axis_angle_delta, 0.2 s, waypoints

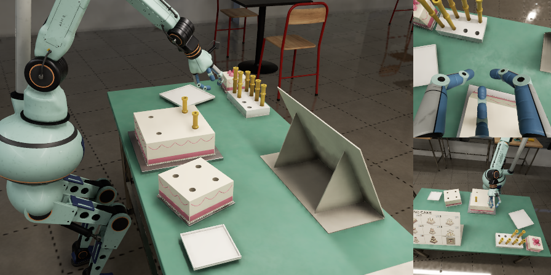R 522 -171 199, 54 5 -84, -37 -88 -29, 34, tips 0 -25 146, 22 13 146, -21 12 146. Base. Camera -190 -1422 779, 42 76 -50, 88 -47 1

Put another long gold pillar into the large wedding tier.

position: 4.3 3.1 -0.3; rotation: 0.04 -0.39 0.92 4.6; gripper: 3.4; thumb: 0.0 -0.1 0.0; index: 0.0 0.1 0.0; middle: 0.0 0.0 0.0
